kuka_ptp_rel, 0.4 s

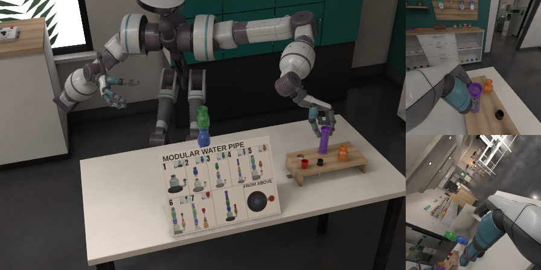R joints 67 45 -19 133 56 -50 105, 674 -65 1070, 14 98 -11, 98 -16 -13, 119, tips 21 -14 152, 30 130 154, 6 130 155. L joints 10 105 16 100 53 -82 146, 692 759 924, 48 20 -85, 38 -93 0, 13, tips 21 -35 153, 23 -82 155, 9 -54 85. Torso joints 289. Base. Camera 2367 525 1979, -83 -14 -54, -14 99 -4

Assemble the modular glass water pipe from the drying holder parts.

R: PTP_REL {A1 -0.07, A2 0.07, A3 0.08, A4 0.05, A5 0.06, A6 0.05, A7 0.00}
L: PTP_REL {A1 2.09, A2 -0.06, A3 0.26, A4 0.03, A5 0.67, A6 -1.50, A7 -1.71}
L: GRIP(0.3)
L: SET_middle({middle_x 0.1, middle_y 0.0, middle_z -3.8})
